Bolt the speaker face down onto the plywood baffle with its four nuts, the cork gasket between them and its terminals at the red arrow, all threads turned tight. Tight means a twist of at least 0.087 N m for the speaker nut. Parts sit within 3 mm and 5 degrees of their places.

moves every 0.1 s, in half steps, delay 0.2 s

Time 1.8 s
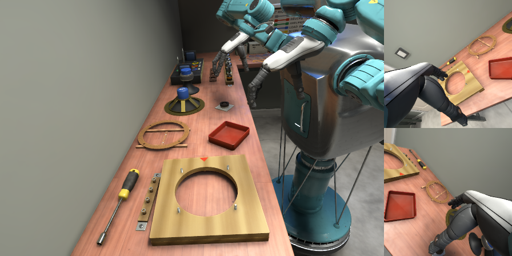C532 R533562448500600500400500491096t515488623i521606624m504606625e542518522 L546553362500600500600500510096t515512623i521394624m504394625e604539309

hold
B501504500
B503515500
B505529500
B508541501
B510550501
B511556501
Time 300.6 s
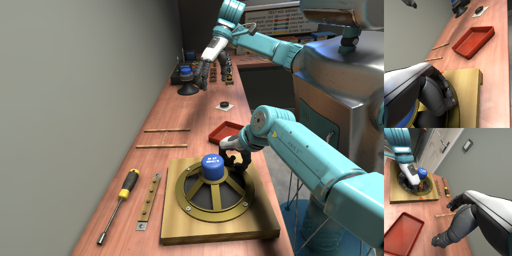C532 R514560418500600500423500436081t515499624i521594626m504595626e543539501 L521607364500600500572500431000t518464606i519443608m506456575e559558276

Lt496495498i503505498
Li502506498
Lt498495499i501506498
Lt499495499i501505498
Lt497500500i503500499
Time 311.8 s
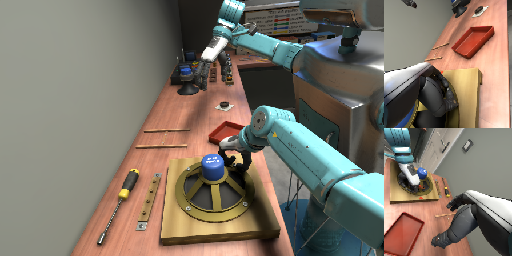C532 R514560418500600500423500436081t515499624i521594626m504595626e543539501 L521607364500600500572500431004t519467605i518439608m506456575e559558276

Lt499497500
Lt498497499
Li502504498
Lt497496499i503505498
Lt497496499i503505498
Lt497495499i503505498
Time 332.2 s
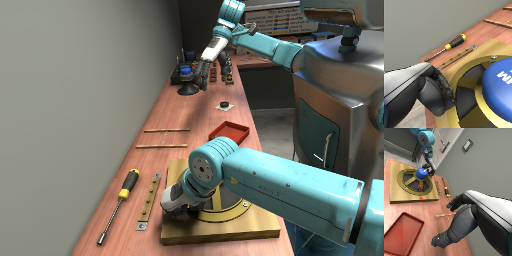C532 R514560418500600500423500436081t515499624i521594626m504595626e543539501 L489607329519596520598481497000t518464606i519444607m507456571e562550274

Lm500500497
Lm500500497
hold
Lm500500497
hold
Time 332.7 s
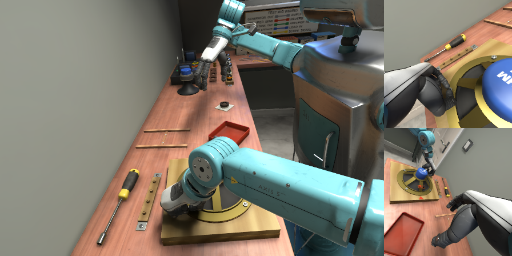C532 R514560418500600500423500436081t515499624i521594626m504595626e543539501 L489607329519596520598481497000t518464606i519444607m507456566e562550274

hold
L502502500498502502500t501491495i502509495m500499500
Lt502484490i503516490m500499501
L502502502498504502500t502479487i503519487
L502502502498506502500m500499500
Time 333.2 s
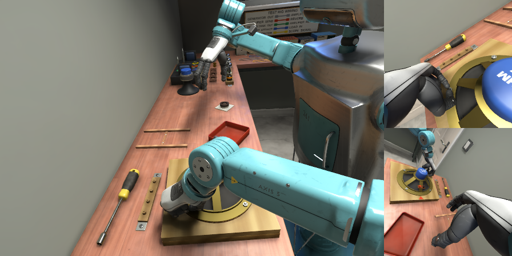C532 R514560418500600500423500436081t515499624i521594626m504595626e543539501 L489607329518596519598482497000t518464606i520444607m507456563e562550274

L502502502498506504500i504520486m500500499
L502502502498506504500t503479486
L502502502498508504500m500500499
L500502500496508504500
L500502500496508504500
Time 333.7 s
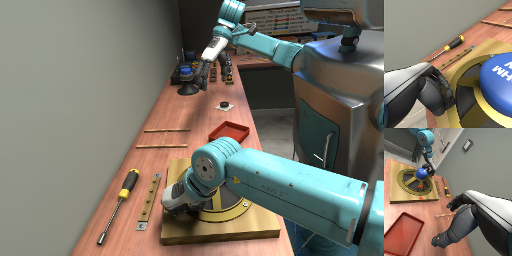C532 R514560418500600500423500436081t515499624i521594626m504595626e543539501 L489607329516597517599485493000t518464606i519443608m507455564e563550274

L502502502496508504500
L502502502498508506500
L500502502496508506500
L500502502496508504500
L500502502496510504500e502492500
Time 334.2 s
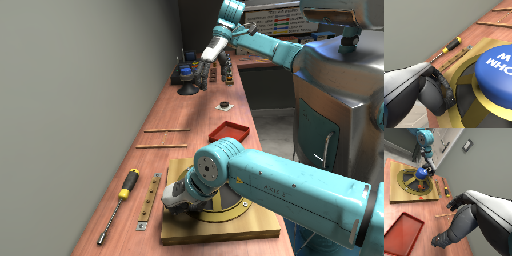C532 R514560418500600500423500436081t515499624i521594626m504595626e543539501 L489607329513598514598489486000t518464606i518443608m507455563e563550273

L502502502496510506500
L502502502496510506500
L500502502496510504500
L500502502496510504500
L500502502494510506500
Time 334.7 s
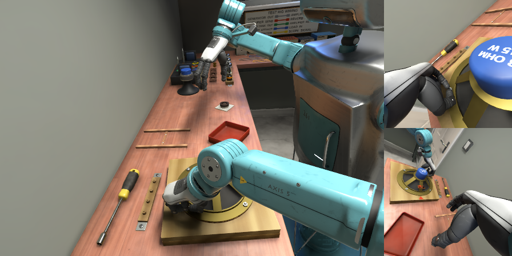C532 R514560418500600500423500436081t515499624i521594626m504595626e543538501 L488607329509599510598493479000t518463606i518443608m507455563e564549273

L500502502494510506500
L502502502496510504500
L502504502496512504500
L500504502494512506500
L500502502494512506500
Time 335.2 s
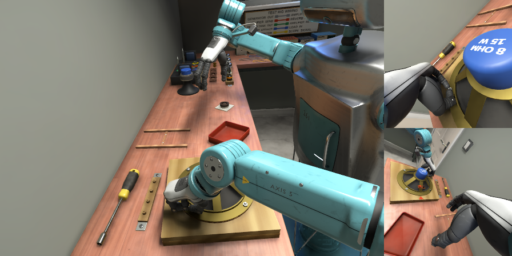C532 R514560418500600500423500436081t515499624i521594626m504595626e543538501 L488607329505600505596497471000t518463606i518443608m507455563e565550272

L500502502494514504500
L500504502494516504500
L500504502496518504500
L500502500498518502500
L500502500500518500500
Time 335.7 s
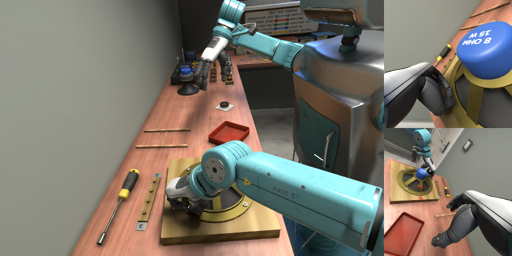C532 R514560418500600500423500436081t515499624i521594626m504595626e543538501 L488607329501600501592500460000t518463606i518443608m507455563e565550272

L500502500500518500500
L500504502500518500500
L500504502500516500500t502480487i505521484
L500504502500516500500
L500502500500518500500
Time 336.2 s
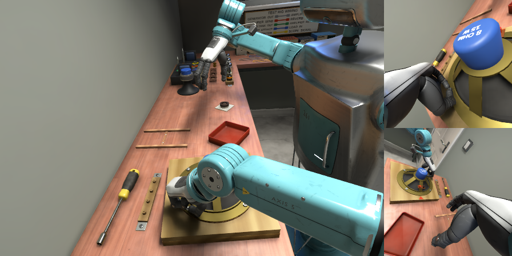C532 R514560418500600500423500436081t515499624i521594626m504595626e543538501 L488607329500600500585500447000t518463606i518443608m507455563e565551271

L500504500500518500500
L500504500500516500500
L500504500500516500500
L500504502500516498500
L500504502498516498500
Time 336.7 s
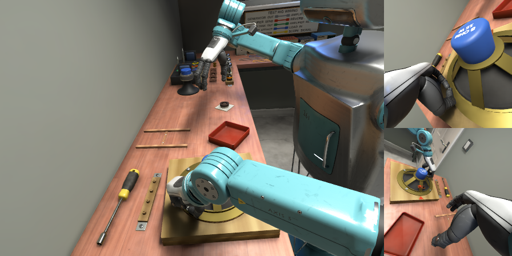C532 R514560418500600500423500436081t515499624i521594626m504595626e543538501 L488607329499600501576501435000t518463606i518443608m507455563e565553272

L502504502498516500500
L502504500500516500500
L502504500500516500500e492502505
L502504500500516500500
L500504502500516500500
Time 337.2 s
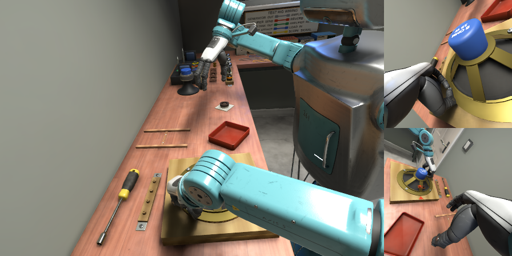C532 R514560418500600500423500436081t515499624i521594626m504595626e543538501 L488607329500600500567500425000t518463606i518443608m507455563e563554273

L502504500500514500500
L502504500498514500500
L502504500498514498500
L502504500500514498500
L502504500500514500500
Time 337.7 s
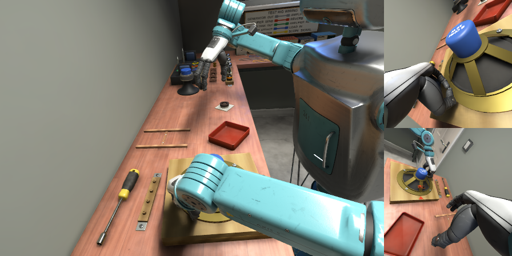C532 R514560418500600500423500436081t515499624i521594626m504595626e543539501 L488607329499600500557501418000t518463606i518443608m507455563e562555273

L502504500500514500500
L502504500500514500500
L502504500500512500500
L502504500498512498500
L502504502498512498500
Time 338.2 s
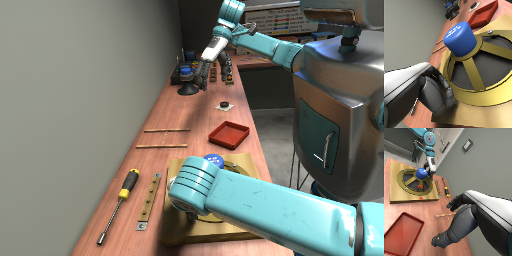C532 R514560418500600500423500436081t515499624i521594626m504595626e543539501 L488607329500600501547501412000t519464606i518443608m507455563e560556275

L502504500500512500500
L502504500500510500500
L502504500498508500500
L502504500498508500500
hold
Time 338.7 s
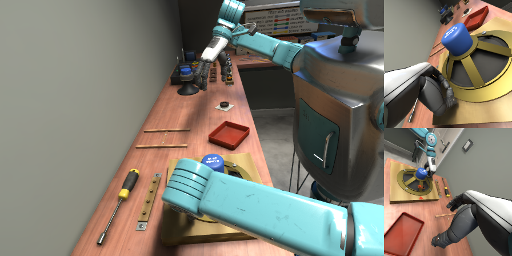C532 R514560418500600500423500436081t515499624i521594626m504595626e543539501 L487607329500600501539501408000t520464606i518443609m507455563e559557276

Lt499480487i505521483
hold
hold
L500500500500500500500
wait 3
L502502500t500487493i503514491
L502502500500502498500t500498499i501503499
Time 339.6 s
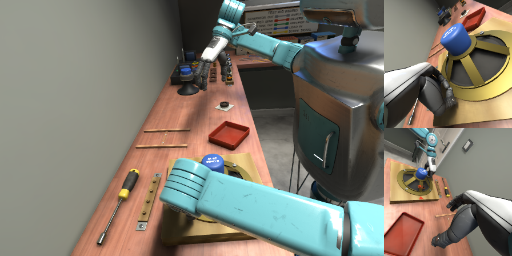C532 R514560418500600500423500436081t515499624i521594626m504595626e543539501 L487607329499600500537500407000t519464606i518443608m507455563e558557277

Lt500501500i500499500
Lt500502500i500498500
L502500500t500503500i499497500
Lt500504500i499497500
Li499497500
Lt500501500i500497500m500501504
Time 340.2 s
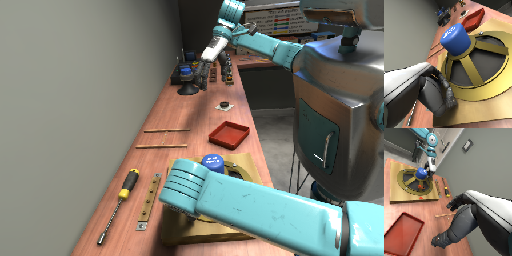C532 R514560418500600500423500436081t515499624i521594626m504595626e543539501 L488607329500600500536500407002t519465606i518441609m507455563e558557277

Lm500502507
Lt499500500i500500499m500502507
Lm500500506
L500496500500496500500t499501500i500499499m500499504
L500490502498490502500i500499500m500500502
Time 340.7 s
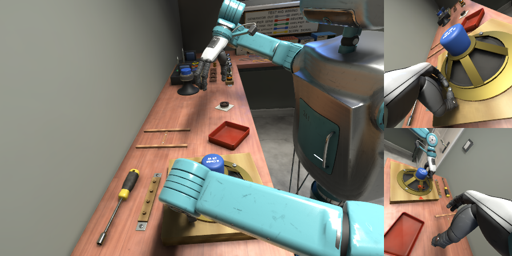C532 R514560418500600500423500436081t515499624i521594626m504595626e543539501 L488607329500600500536500407005t518468606i518438608m507457569e558557277

L500480502498482502500m500500502
L500470500496472502500
L502464500496466502500
L500458500496462502500
L500458500494460502500
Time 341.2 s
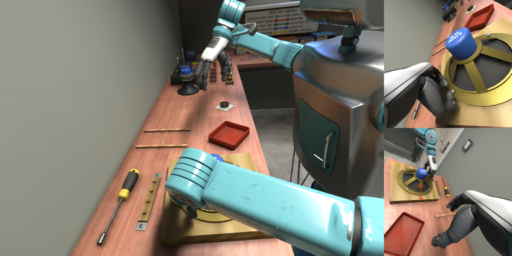C532 R514560418500600500423500436081t515499624i521594626m504595626e543539501 L488603329499600498547499412006t517468606i518437608m507457574e560555275

L500458502494460504500e510462497
L500458502496460504500e510460499
L500458502496460502500
L500460504496460502500
L501466508494462502500
